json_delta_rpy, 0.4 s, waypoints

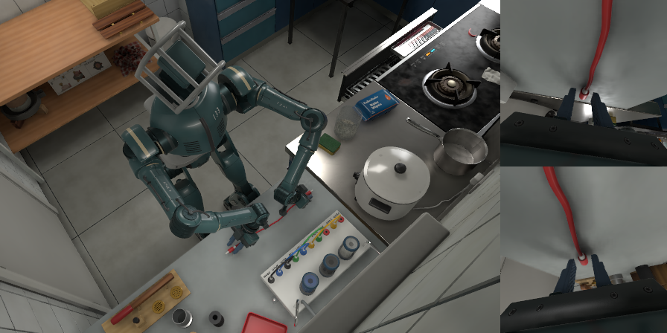R 426 -139 23, -3 -64 -77, 100 -3 -1, 29. L 442 243 21, 2 64 -77, -100 5 1, 29. Base. Camera 839 -303 1424, -41 28 -87, 63 78 -5

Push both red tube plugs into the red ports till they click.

{"right": {"position": {"x": 0.0, "y": -1.1, "z": -5.5}}, "left": {"position": {"x": -0.2, "y": 0.8, "z": -5.0}, "rotation": {"roll": 0.0, "pitch": 0.0, "yaw": 0.1}}, "base": {"forward": -0.1, "left": 0.0, "turn_left": 0.0}}
